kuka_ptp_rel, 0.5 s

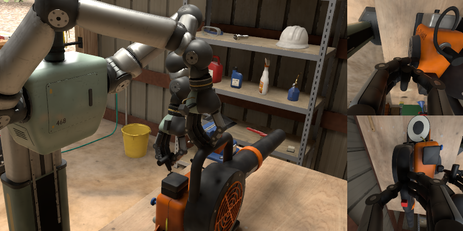R joints 145 -10 -127 81 -46 49 8, 549 98 1226, 19 6 -98, -98 1 -19, 10, tips 0 -14 143, 23 14 146, 0 13 146, -23 13 146. L joints -35 136 44 136 -44 22 0, 392 146 1092, 3 -27 -96, 100 1 3, 0, tips 0 14 143, 23 3 143, 0 -4 145, -23 -9 147. Torso joints 775. Camera 939 -668 1628, -51 78 -36, 82 57 5

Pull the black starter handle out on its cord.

R: PTP_REL {A1 -0.12, A2 0.24, A3 0.32, A4 0.77, A5 -0.03, A6 -0.77, A7 0.36}
R: GRIP(0.0)
L: PTP_REL {A1 13.10, A2 -4.01, A3 5.24, A4 3.97, A5 -3.92, A6 13.23, A7 6.19}
L: GRIP(0.0)
L: SET_thumb({thumb_x 0.0, thumb_y -4.4, thumb_z -2.4})
L: SET_index({index_x 0.0, index_y 3.6, index_z -1.0})
L: SET_middle({middle_x 0.0, middle_y 4.3, middle_z -2.3})
L: SET_ring({ring_x 0.0, ring_y 3.7, ring_z -1.6})
